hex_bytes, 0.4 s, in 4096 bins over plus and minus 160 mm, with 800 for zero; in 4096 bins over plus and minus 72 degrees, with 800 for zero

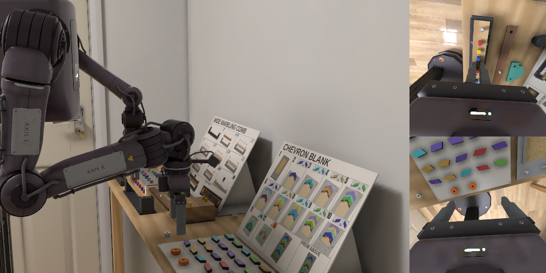R -68 407 1185, 0 100 0, 17 0 -99, 110. L -254 450 1799, 0 100 0, 95 0 33, 8. Base. Camera 531, 0 17 99, 100 1 0

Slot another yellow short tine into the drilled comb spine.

8008008008008008000007FE80983F805803802D4C800800800
